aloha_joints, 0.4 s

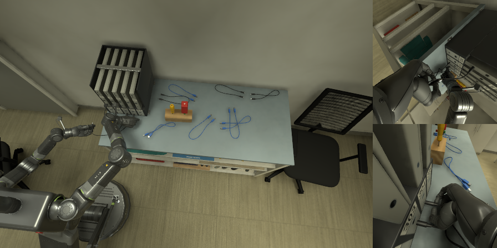R joints 100 36 -111 75 56 -81 155, 663 -341 16, 48 4 -88, -10 -99 -10, 3, tips 18 33 106, 19 60 107, 6 42 69, -10 40 63, -21 40 56. L joints 43 11 -40 97 56 -48 138, 550 -117 104, 23 -94 27, -38 17 91, 0, tips 19 -35 106, 19 -55 108, 7 -45 62, -10 -43 55, -22 -41 51. Torso joints 196. Base. Camera 152 -770 1354, 35 3 -93, 10 -99 1
[0.744, 0.191, -0.696, 1.693, 0.970, -0.842, 2.403, 0.00, 0.019, -0.035, 0.106, 0.019, -0.055, 0.108, 0.007, -0.045, 0.062, -0.010, -0.043, 0.055, -0.022, -0.041, 0.051, 1.745, 0.631, -1.940, 1.313, 0.975, -1.410, 2.700, 0.03, 0.018, 0.033, 0.106, 0.019, 0.060, 0.107, 0.006, 0.042, 0.069, -0.010, 0.040, 0.063, -0.021, 0.040, 0.056, 0.196, 0.000, 0.000, 0.000]

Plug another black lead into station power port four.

[0.745, 0.190, -0.695, 1.696, 0.968, -0.845, 2.407, 0.00, 0.019, -0.041, 0.104, 0.020, -0.048, 0.104, 0.007, -0.045, 0.062, -0.010, -0.044, 0.055, -0.022, -0.041, 0.051, 1.773, 0.644, -1.970, 1.355, 0.961, -1.412, 2.704, 0.13, 0.018, 0.028, 0.106, 0.017, 0.066, 0.108, 0.006, 0.044, 0.074, -0.010, 0.040, 0.066, -0.021, 0.040, 0.058, 0.195, 0.000, 0.000, 0.000]
